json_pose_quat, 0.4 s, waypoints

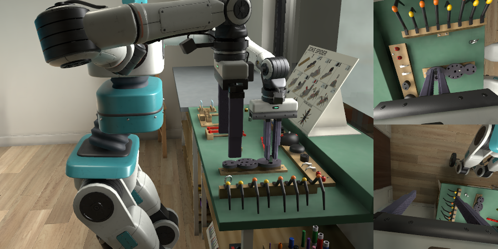R 281 -423 225, 0 0 -100, 0 100 0, 128. L 455 -131 60, 0 0 -100, -100 -2 0, 12. Base. Camera 161 -1146 497, 4 95 -31, 100 -5 -2
{"right": {"position": [0.281, -0.423, 0.225], "rotation": [0.000, 0.000, 1.000, 0.000], "gripper": 0.128}, "left": {"position": [0.455, -0.131, 0.060], "rotation": [0.000, 0.713, -0.701, 0.001], "gripper": 0.012}, "base": [0.000, 0.000, 0.000]}

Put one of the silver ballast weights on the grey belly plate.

{"left": {"position": [0.455, -0.131, 0.052], "gripper": 0.000}, "base": [0.000, 0.000, 0.001]}
